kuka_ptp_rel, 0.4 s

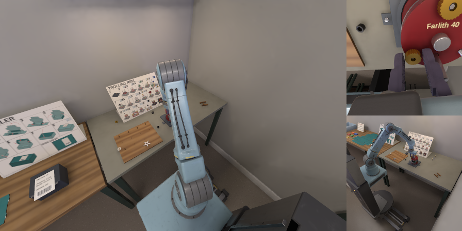R joints 20 39 -8 99 -5 49 -54, 538 -229 916, 0 0 -100, 16 -99 0, 25. Torso joints 520. Base. Camera 5 134 1512, 57 -44 -70, -61 -79 0

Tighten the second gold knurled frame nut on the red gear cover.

PTP_REL {A1 9.07, A2 -0.48, A3 11.74, A4 0.99, A5 -10.90, A6 -0.70, A7 -39.56}
